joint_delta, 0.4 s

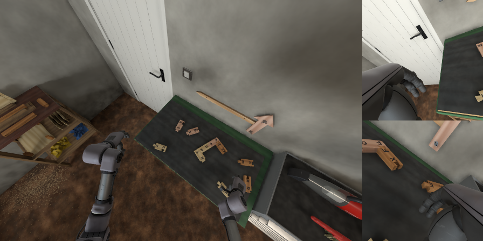R joints -37 1 95 -40 -37 71, 217 -337 936, 0 0 -100, 74 -67 0, 65, tips 15 7 124, 24 87 125, 5 87 125, -11 40 66, -27 38 59. L joints -8 17 123 12 -77 9, 429 328 1150, 0 0 -100, -100 0 0, 66, tips 15 -6 124, 24 -87 125, 5 -87 125, -11 -40 66, -27 -38 59. Torso joints 753. Base. Head 0 63. Camera 223 -1 1846, 45 0 -89, 0 -100 0

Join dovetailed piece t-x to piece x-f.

R499503500499499502501t500500500i500500500m500500500r500501499l500500500 L500497500499500499501t500500500i500500500m500500500r500500499l500500500 B506562424 E500500
